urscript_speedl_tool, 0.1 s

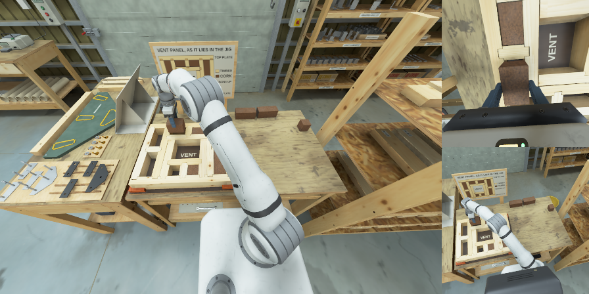R -258 561 620, 0 100 0, 4 0 -100, 56. Base. Head -2 52. Camera 718, 0 79 62, 100 0 0

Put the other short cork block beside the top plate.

speedl(in_tool([-0.002, -0.001, 0.022, 0.00, 0.00, 0.00]), a=5)
rq_move(152)
set_base([0.000, 0.000, 0.00])
set_head([0.00, 0.00])
